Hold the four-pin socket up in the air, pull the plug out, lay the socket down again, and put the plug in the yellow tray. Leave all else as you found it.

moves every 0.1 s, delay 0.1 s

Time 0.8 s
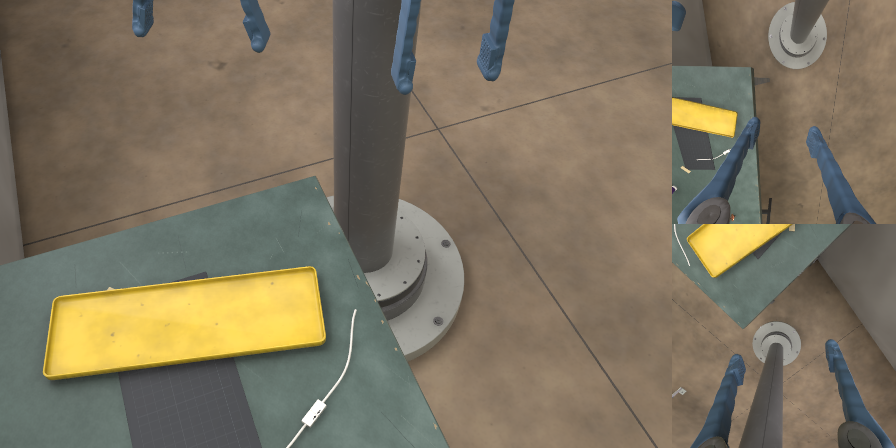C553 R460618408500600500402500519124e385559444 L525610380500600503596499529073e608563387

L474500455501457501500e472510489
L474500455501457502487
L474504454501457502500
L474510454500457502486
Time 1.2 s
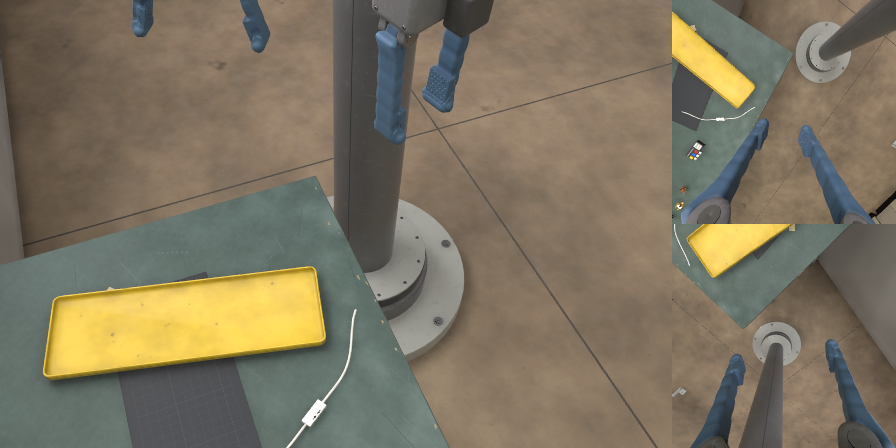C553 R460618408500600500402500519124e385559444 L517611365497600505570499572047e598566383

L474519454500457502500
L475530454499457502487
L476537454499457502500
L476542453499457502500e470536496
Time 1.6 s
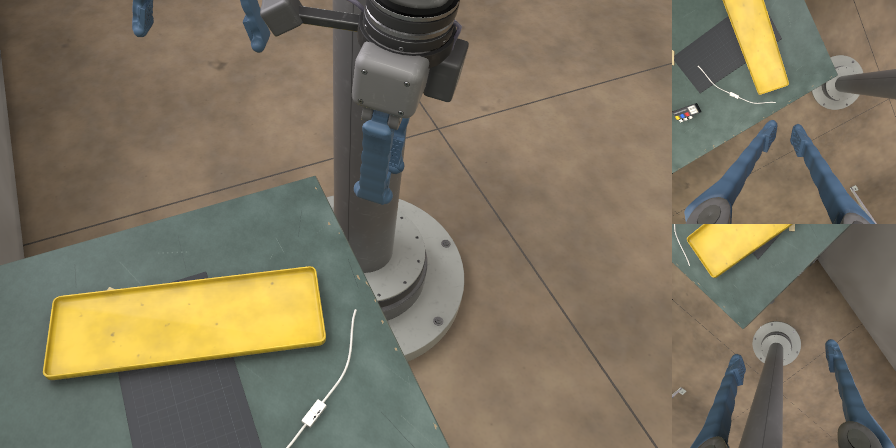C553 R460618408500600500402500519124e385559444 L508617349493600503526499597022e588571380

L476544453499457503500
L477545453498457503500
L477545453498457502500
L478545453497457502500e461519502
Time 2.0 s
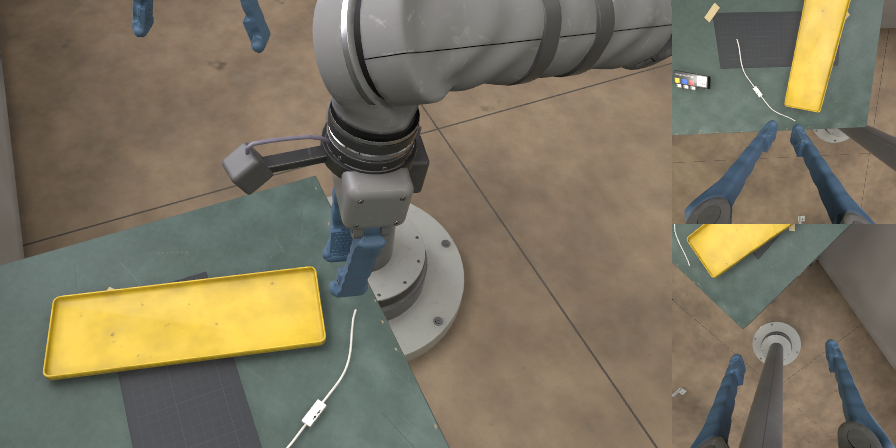C553 R460618408500600500402500519124e385559444 L500632333490600499476499597022e577582379

L478544454497458502500e459512503
L479544455497459502500e454510505
L482543461497464502500e454509507
L486543469497471501500e458511509
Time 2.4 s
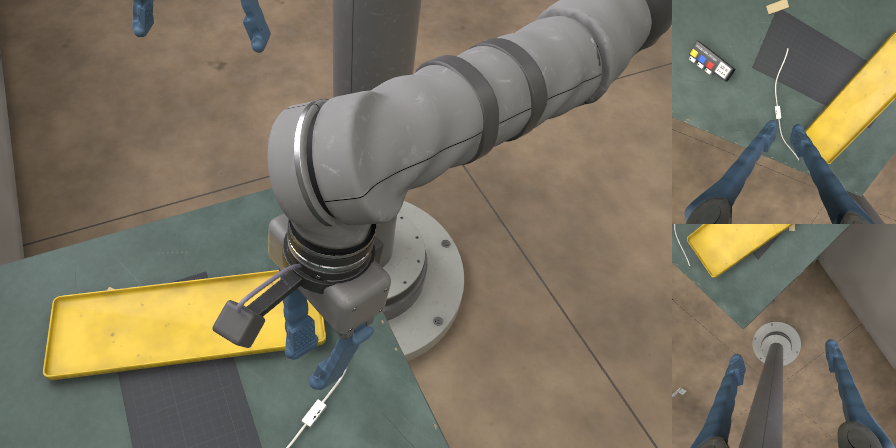C553 R460618408500600500402500519124e385559444 L493647318491599494433499574022e562587380

L491537479497481501500
L495529489
L498519495
hold
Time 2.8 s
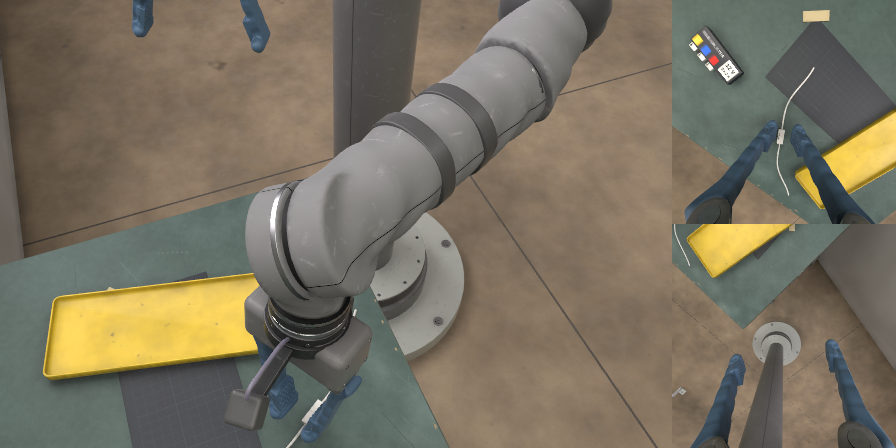C553 R460618408500600500402500519124e385559444 L491659311492599490419499558022e549591382

hold
hold
hold
L500501500
L500503499
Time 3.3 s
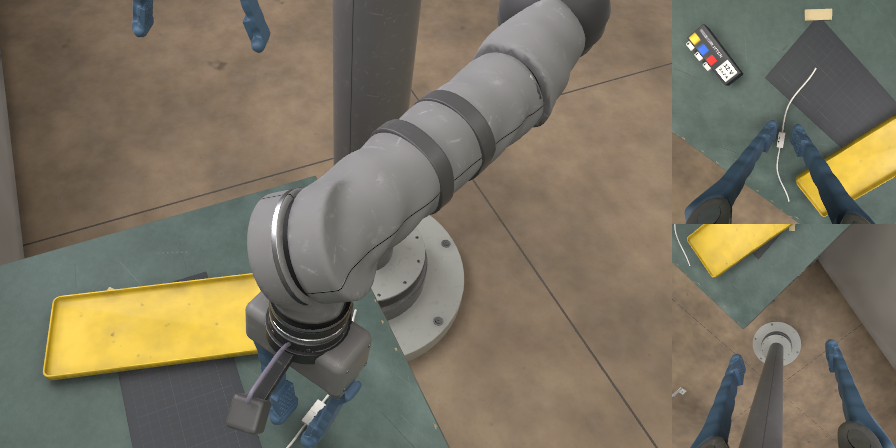C553 R460618408500600500402500519124e385559444 L491661311492599489419500558022e549592382

L500505499
L499506498
L499506498
L500506499
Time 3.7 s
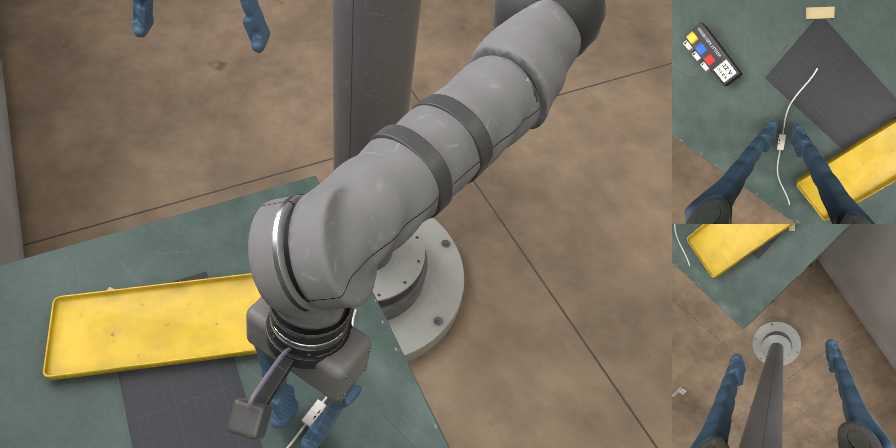C553 R460618408500600500402500519124e385559444 L491662310492599489419500558022e548592383

L500506500
L501506501
L501506501
L501507502
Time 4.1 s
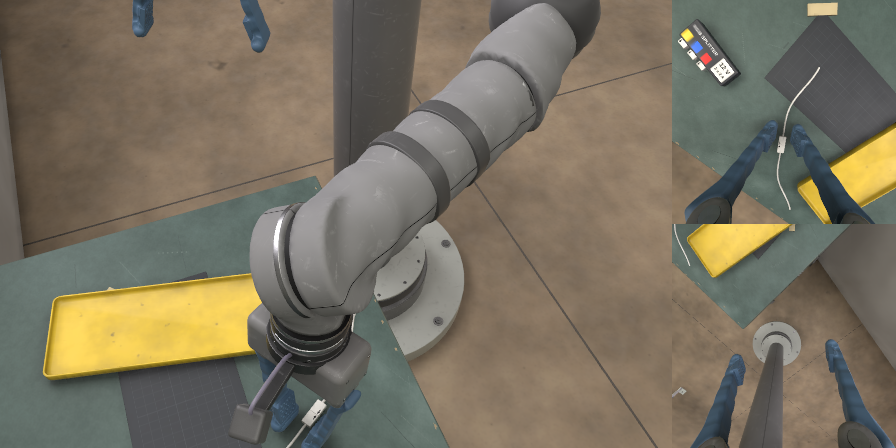C553 R460618408500600500402500519124e385559444 L491664310492599489419500558022e547593383

L501507503
L500500500
hold
hold
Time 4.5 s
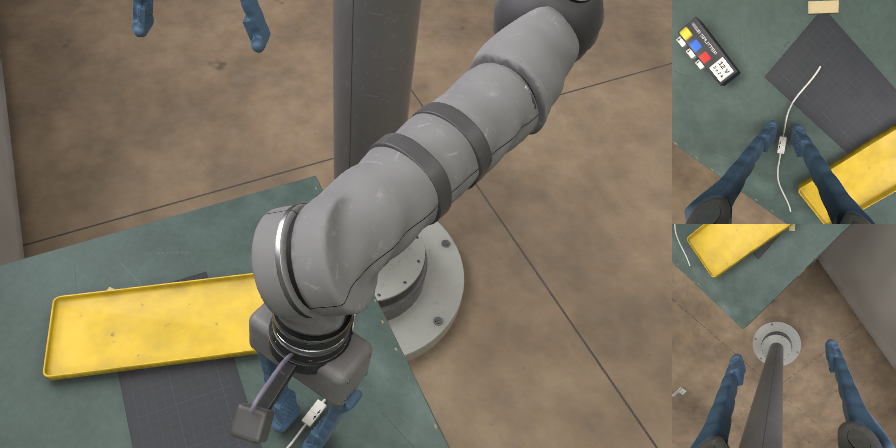C553 R460618408500600500402500519124e385559444 L491665310492599489419500558022e548594383

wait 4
L500502500
L500503500500500500478
hold
hold
hold
L499503501
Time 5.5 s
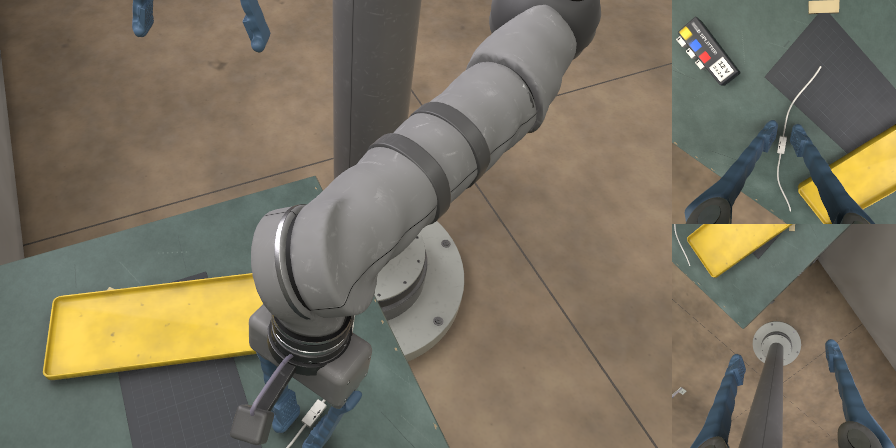C553 R460618408500600500402500519124e385559444 L491665310492599489419500558015e547594383

hold
hold
hold
R503501494498500500484 L499495501
R508503486495499501468 L499486501
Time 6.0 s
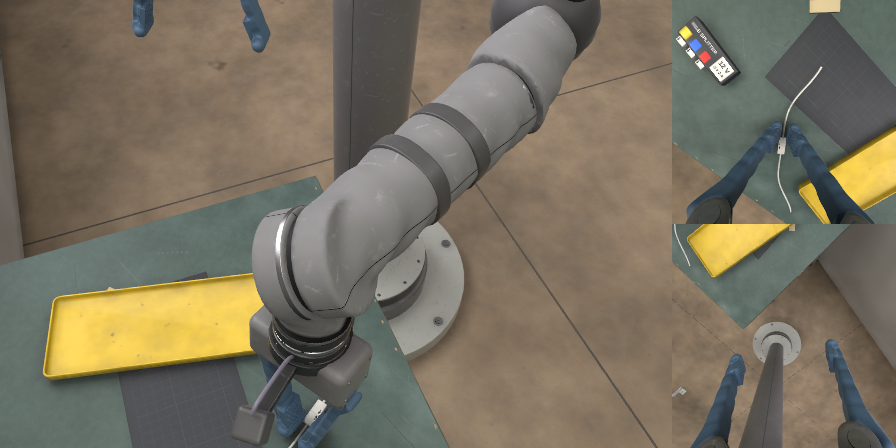C553 R460618408500600500402500519124e385559444 L491665310492599489419500558008e547594383

R514505474491499502500 L500471504500496500500
R520507465487498503460 L502459509501491499500
R523508458485498503482 L503452518502482499500
R525508455484498503483 L503452526504476498500
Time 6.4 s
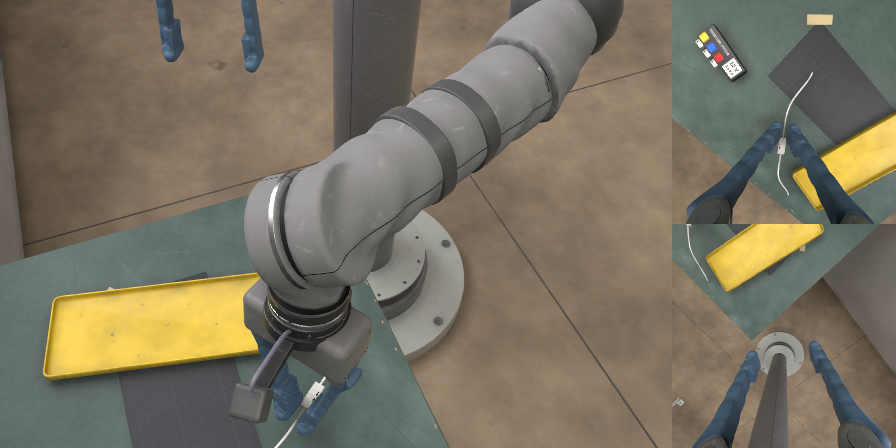C553 R465620399498599489402500518076e389559440 L491655312493599488415500553008e551591382

R525508454483498503500 L504459530505471498500
R525508453482498502482 L504469531505471498500
R525508453482498502500 L503482527504475499500e511489497
R526508452482498502482 L502492520503481499500
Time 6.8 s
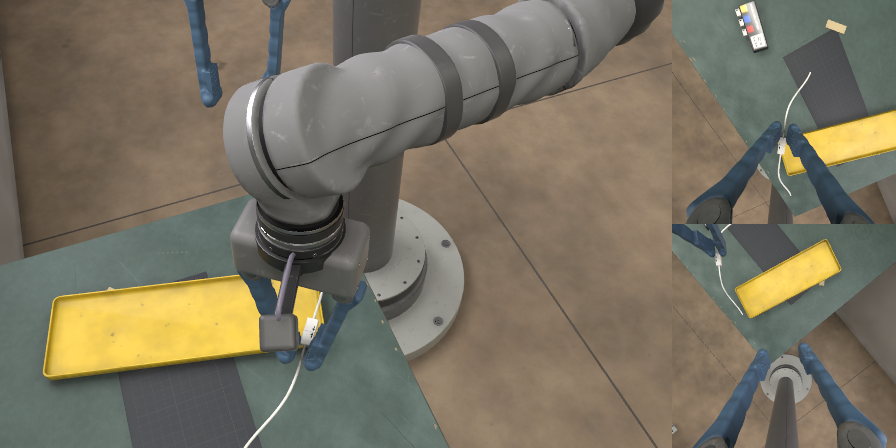C553 R474623383495595471401500516044e398559432 L492642322498600491403500524008e558585380

R526508452483498503500e527510479 L501498512503488500500
R526508452482498502500 L501500506502494500500
R525511450482498502500
R525513448482497502500e529509483
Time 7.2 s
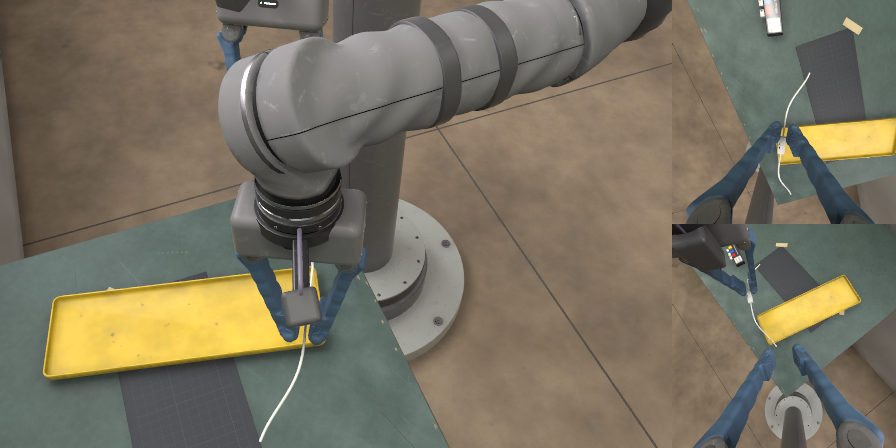C553 R483626367493588453401500513028e407562425 L492641326499600493400500510008e560583379

R524517444483497502500e533501483
R523520443483498502500e536494484
R518521449486498501500e535492486
R513520458489498501500e530493489
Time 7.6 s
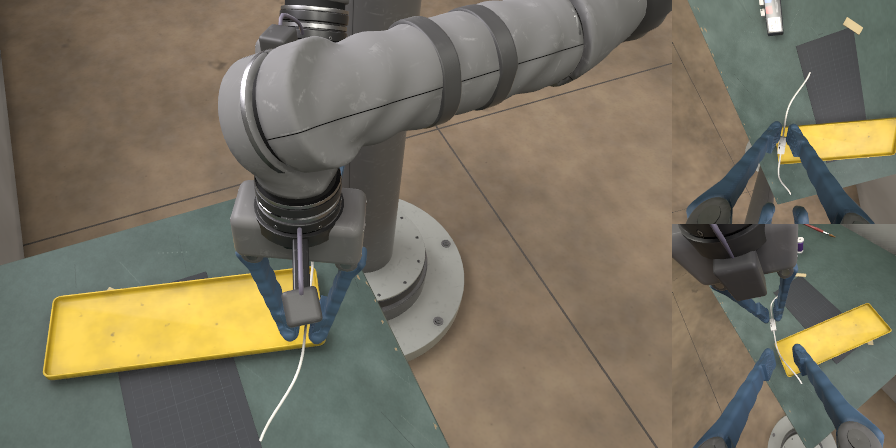C553 R491632349492577437401499511028e418563419 L492641326499600493400500510008e560583379

R506515471e519497493
R502511482
hold
R500503497
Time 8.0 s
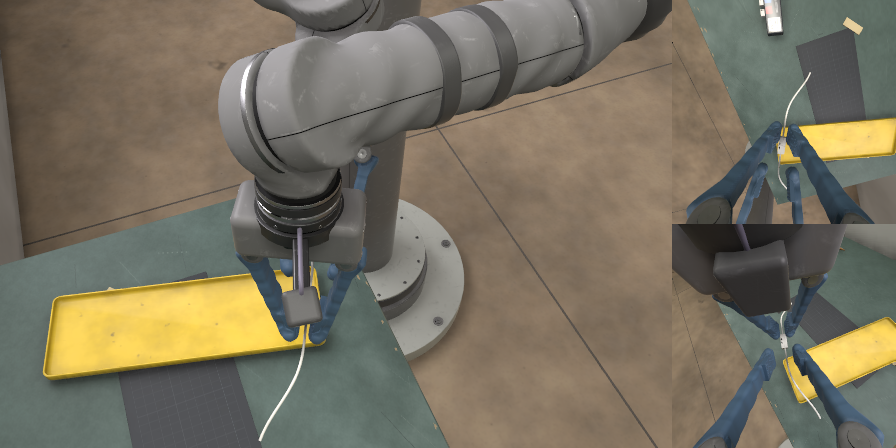C553 R493637339493572431400499510028e426562416 L492641326499600493400500510008e560583379

hold
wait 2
R499503498
R499506495
R498510491
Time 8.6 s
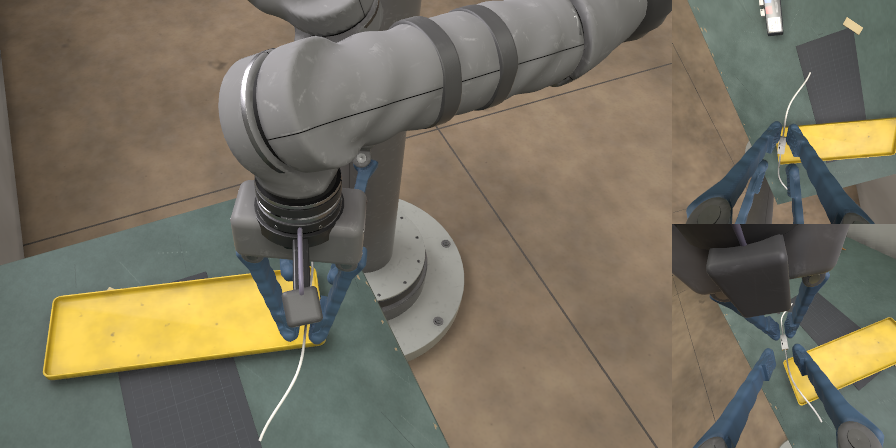C553 R493638338493572431400500510028e426562416 L492641326499600493400500510008e560583379

R498513488
R497512489
R498510491499500500500
R499506495
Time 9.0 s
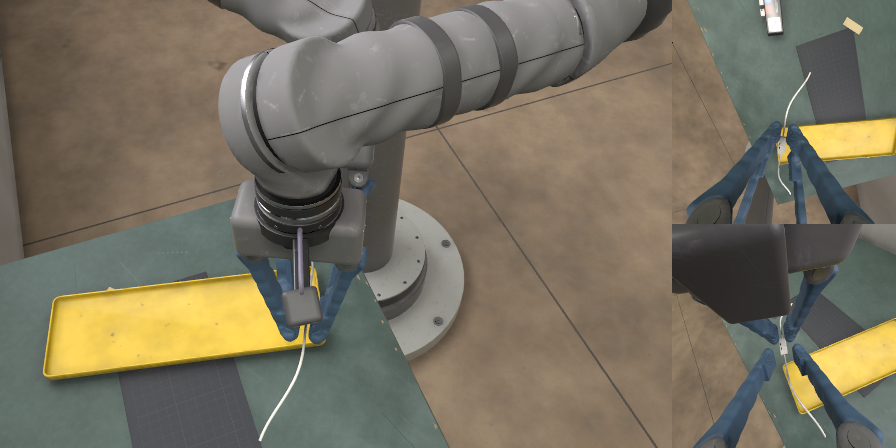C553 R493642335493572431400500510028e427565415 L492641326499600493400500510008e560583379

hold
hold
R500500500500500500472
hold
hold
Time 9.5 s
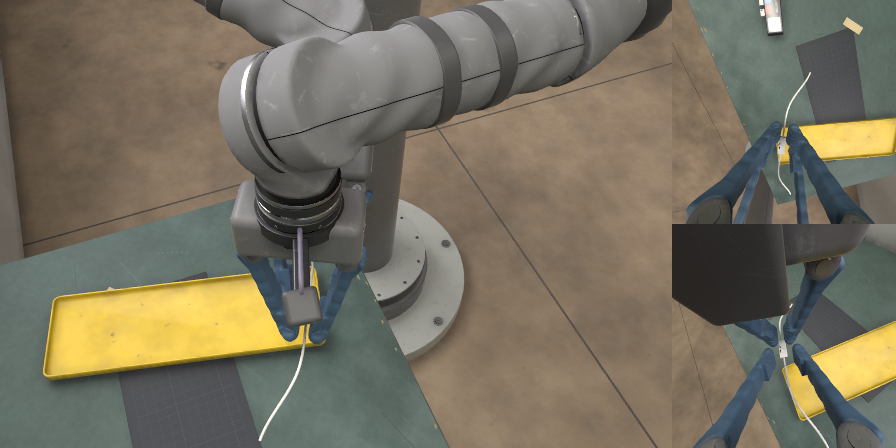C553 R492643334493572431400500510028e428567415 L492641326499600493400500510008e560583379

hold
hold
hold
hold
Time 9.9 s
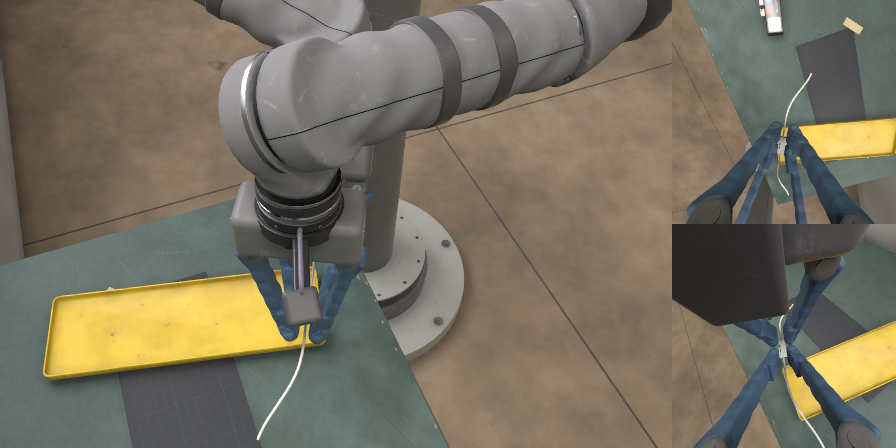C553 R492643334493572431400500510010e428567415 L492641326499600493400500510008e560583379

R500500502
R501500504
R501499508
R502499512
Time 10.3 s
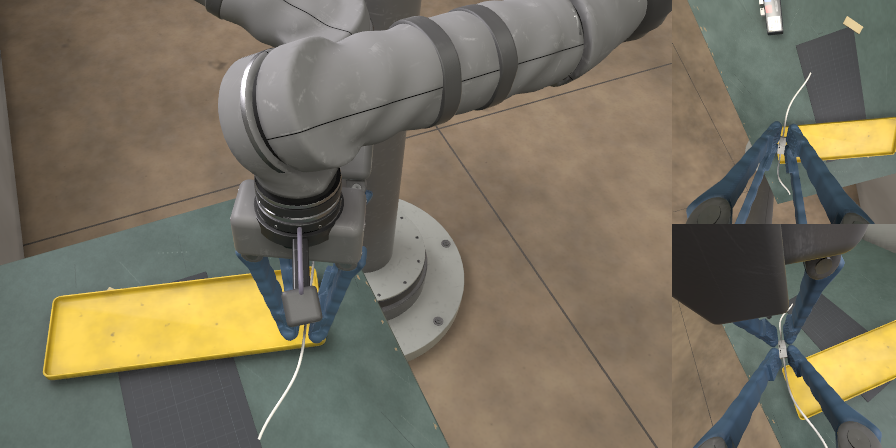C553 R492643334493572431400500510010e428567415 L492641326499600494400500510008e560583379

R502499515
R502499516
R501499513
R501499511
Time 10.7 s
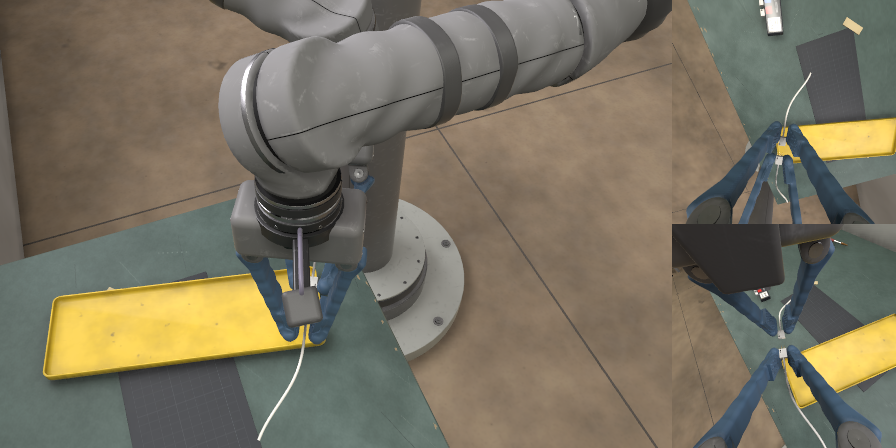C553 R493643339493572431400500509010e427565415 L492641326499600493400500510008e560583379

hold
hold
hold
hold
R500500502 L502500498497504500500
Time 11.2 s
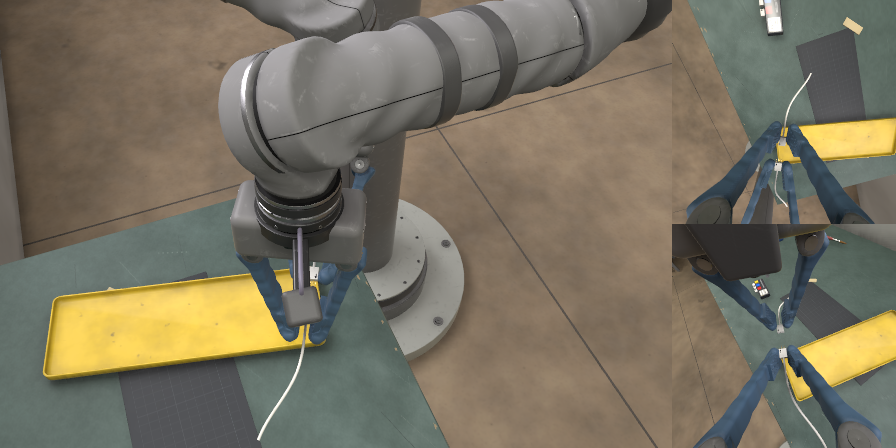C553 R493642341493572431400500510010e426564416 L492641326499600493400500510008e560583379

R501500505 L504501495495510501500
R501500509 L507506491491518502500
R501500512 L509514488488524504500
R501500514 L511526486485528505500
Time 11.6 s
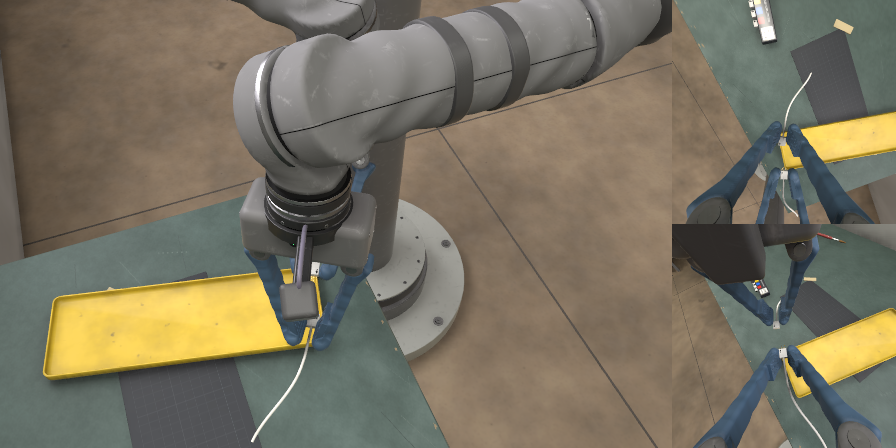C553 R493642343493572431400500510010e426564416 L494642324497599487403500523008e564584379

R502500514 L511535486485529507500
R502501513 L509542488488525506500
R501501510e502493500 L507543491491519506500
L504537495495511504500
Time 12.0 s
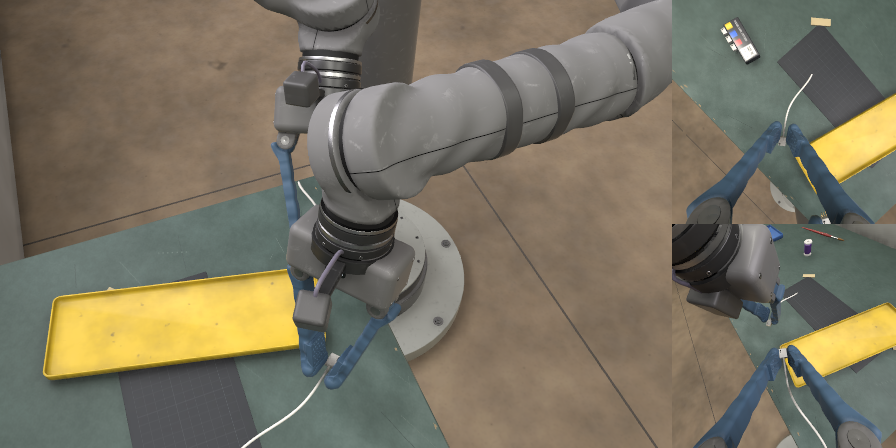C553 R494642348493572431400500510010e425563416 L497654320484595474415500552008e577594380

L502529498
L500517499
L500510500499500500517
hold
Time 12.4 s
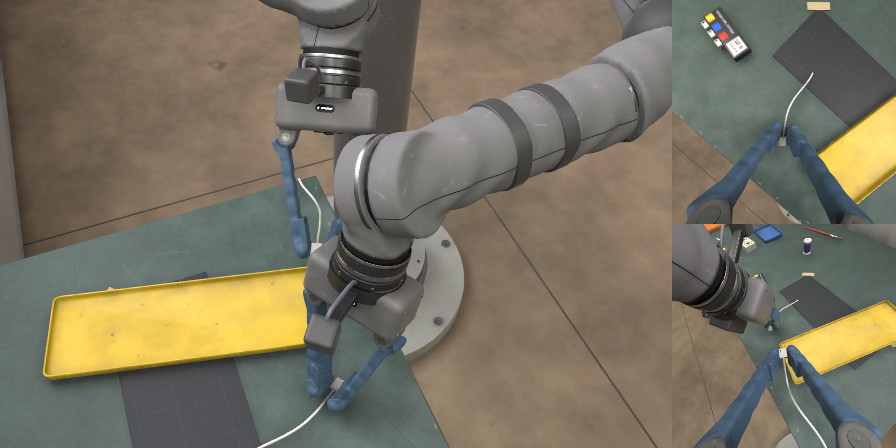C553 R494643348493572431400500510010e426561416 L498663319480594473419500558008e581601383

hold
hold
hold
hold
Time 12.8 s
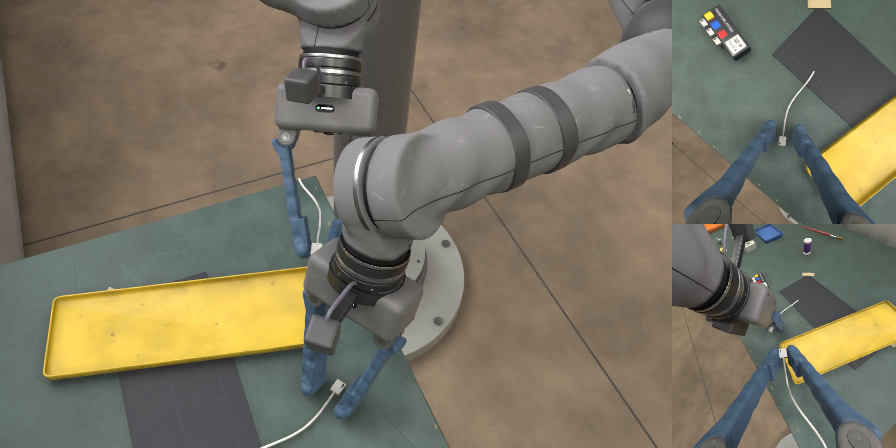C553 R494643348493572431400500510010e426561416 L498664319480594472419500558026e581602383

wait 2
R496500499501505499500 L500490500
R491500499503511497500 L500479500
R484500497505520495500 L500461500
R478499496506527494500 L501448499501500500512
R473500495506532492500 L504437495
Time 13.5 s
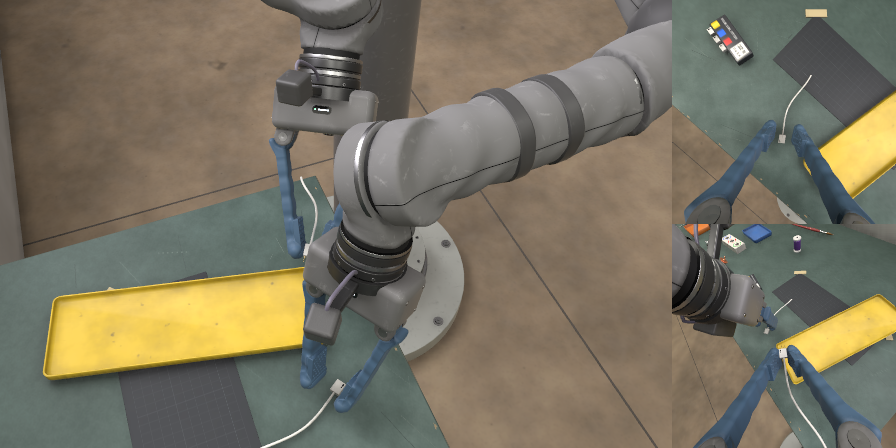C553 R491642348488574434402502520010e427561416 L498658319480594472418500558026e581599382

R471499495506535491500 L508436490501500500524
R470500494505536490500 L514446483
R470500494504535490500 L518460477
R470500493503535489500 L518477477
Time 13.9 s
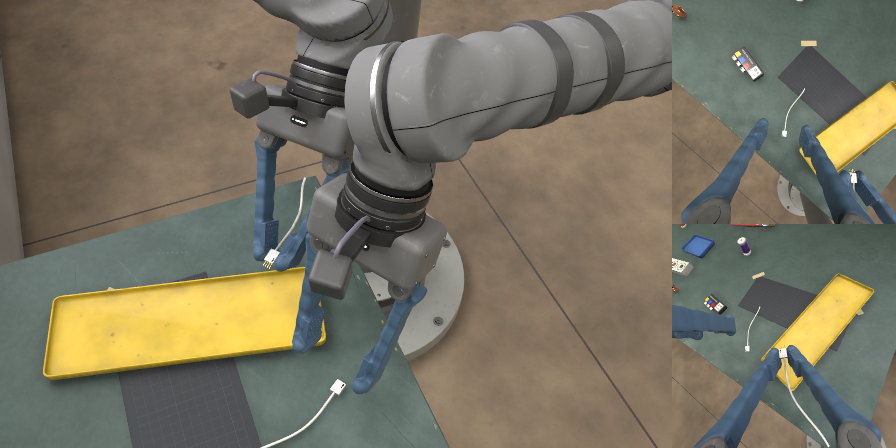C553 R482642346472580447418509557010e429562415 L500637316480594472419500558050e582586380

R470499493501535489500e498511499 L515489482
R470499493500535489500 L509496489
R470500493499534490500
R469505493498533490500
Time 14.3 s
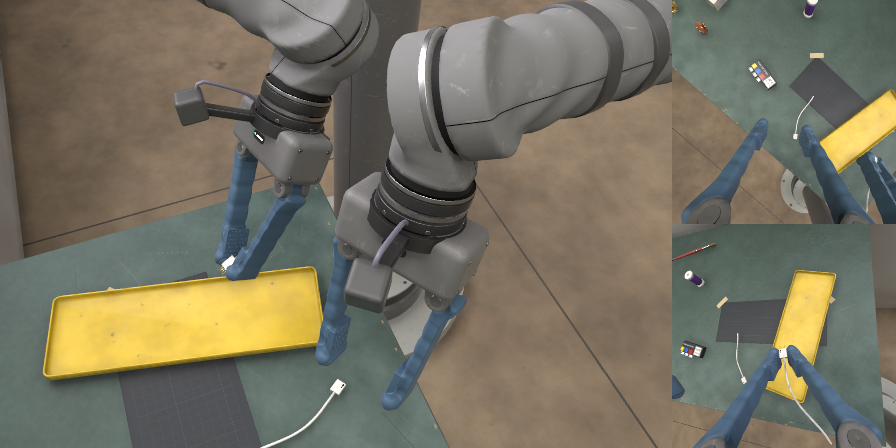C553 R472642344465586463450516585010e429565415 L506631310480594473418499558050e583582379

R471512492496532490500
R476522494496526492500
R482530495497520494500
R489535497498511497500
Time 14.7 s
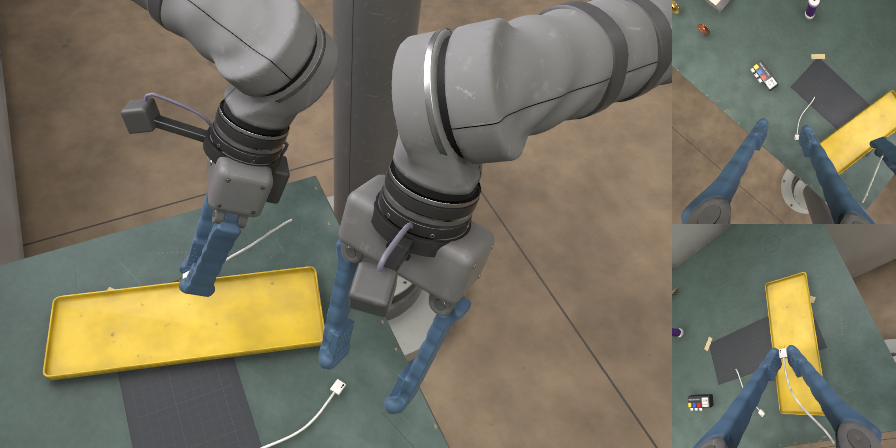C553 R462645341463589474487522597010e428570415 L506631309480594473418499558050e583582379

R495536499
R499531500
R500524500
R500514500
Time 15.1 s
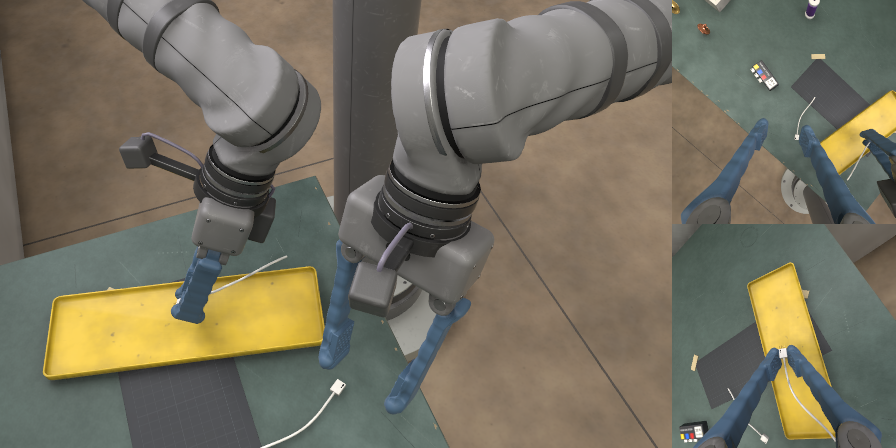C553 R459657340463590477497524597010e428578415 L506631309480594473418499558050e583582379

R500508500500500500514
R500503500
hold
hold
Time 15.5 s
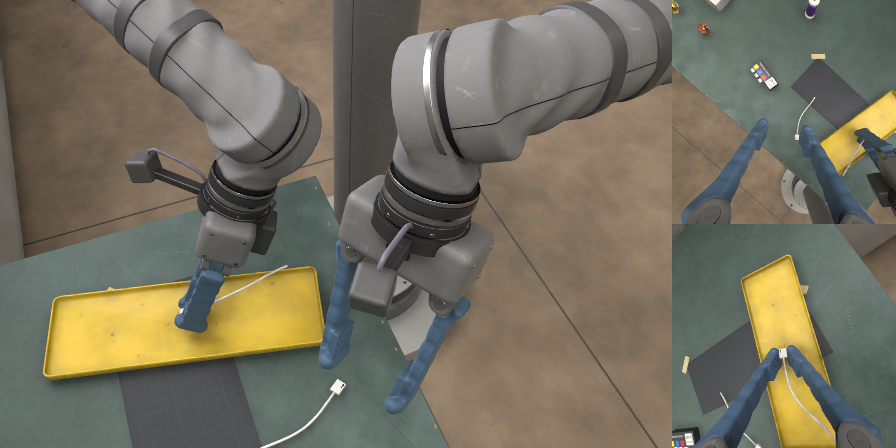C553 R459661340463590476497524597010e428580415 L506631309480594473418499558050e583582379

hold
hold
hold
hold
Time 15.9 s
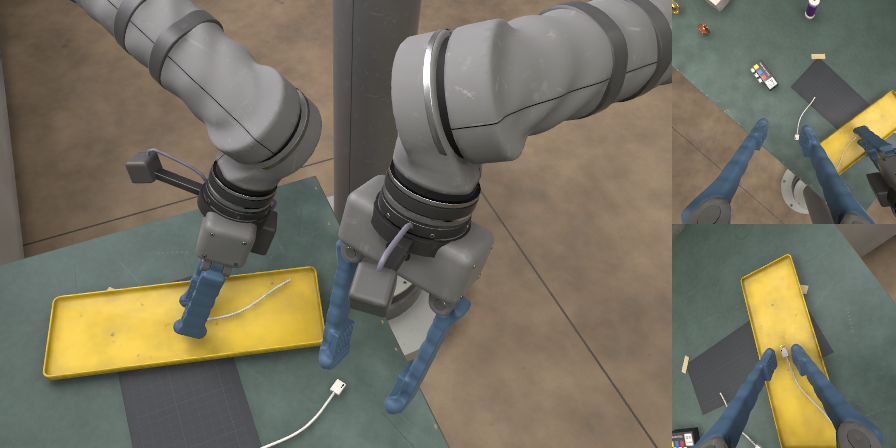C553 R459661340463590476497524597024e428580415 L506631309480594473418499558050e583582379

hold
hold
R500493500
R500485500500500500513e497494501
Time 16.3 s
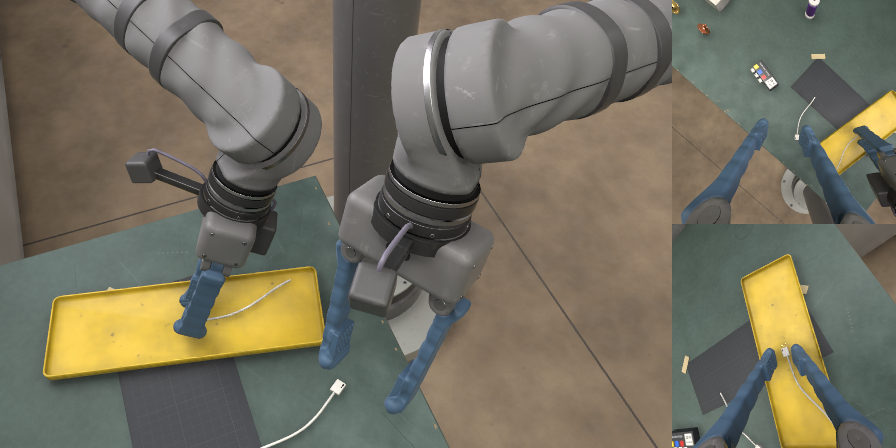C553 R459661340463590476497524597024e428580415 L506631309480594473418499558050e583582379

R500471500
R500462500500500500526
R500455500
R500454500
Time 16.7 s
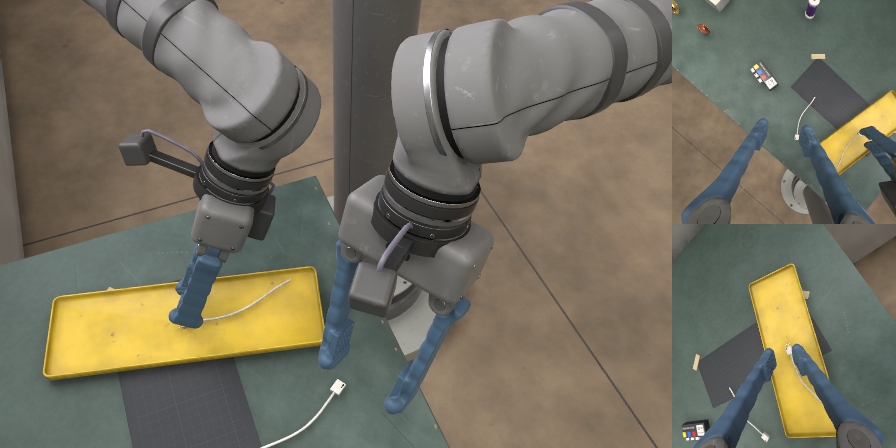C553 R459653340463590476497524597035e427576415 L506631309480594473418499558050e583582379

R500460500
R500470500
R500483500
hold
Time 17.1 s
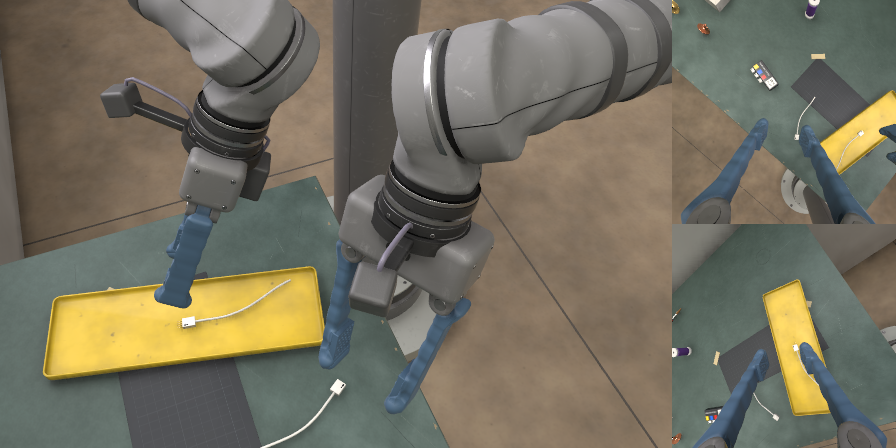C553 R459639340463590476497525597050e426567415 L506631309480594473418499558050e583582379

R500498500
hold
hold
hold
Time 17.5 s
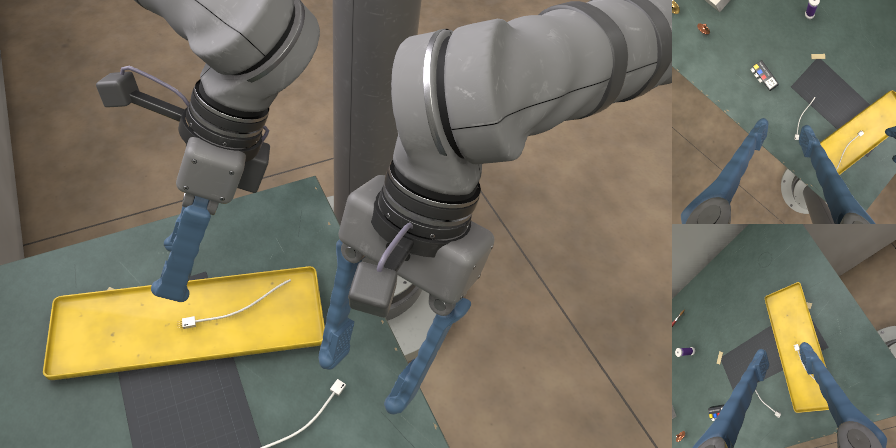C553 R459637340463590476497524597050e427566415 L506631309480594473418499558050e583582379

hold
hold
hold
hold
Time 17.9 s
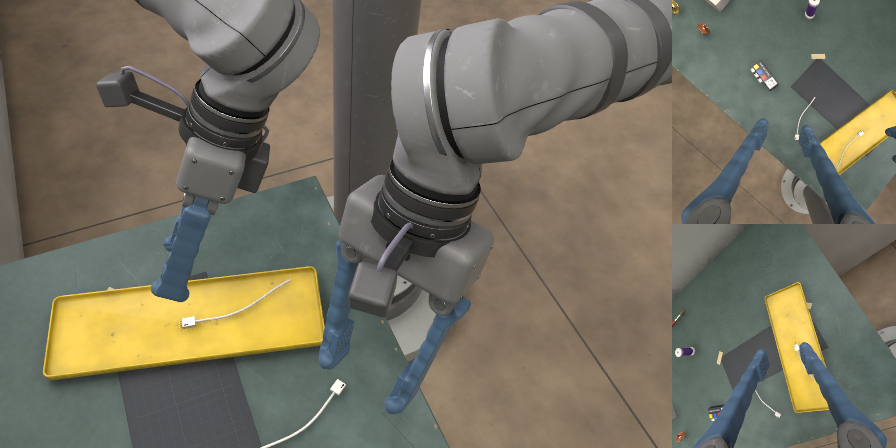C553 R459637340463590476497524597050e427566415 L506631309480594473418499558050e583582379

hold
hold
hold
hold
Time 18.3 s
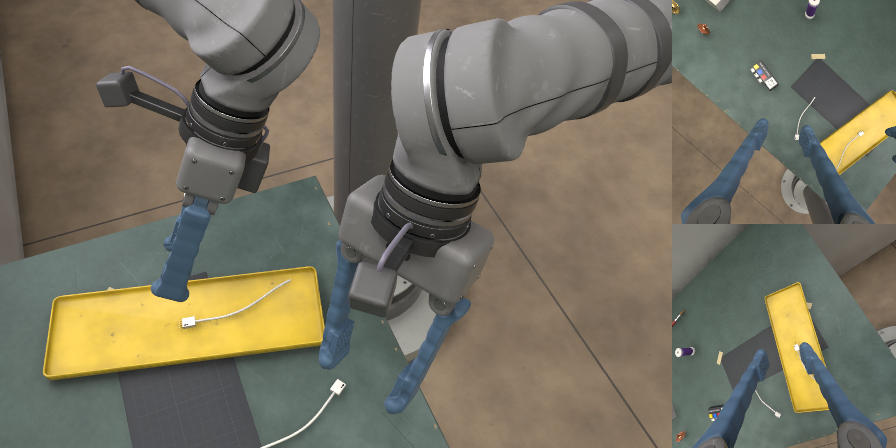C553 R459637340463590476497524597050e427566415 L506631309480594473418499558050e583582379

done
